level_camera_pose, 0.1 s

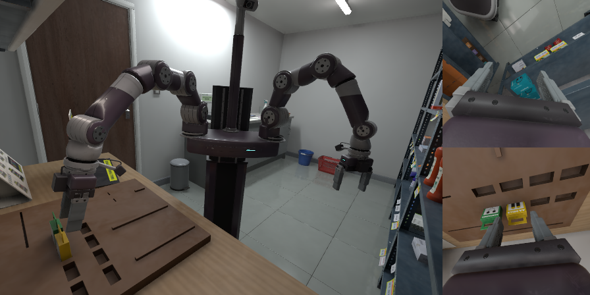R -347 327 419, -18 96 -20, 73 0 -68, 59. L 518 323 696, 0 100 0, 100 0 5, 94. Base. Camera 438, 2 28 96, 100 -7 0
R413582355482596480573500432059 L630581424500600500600500505094 B500500500

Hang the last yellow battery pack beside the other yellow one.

R413583354482596480573500432059
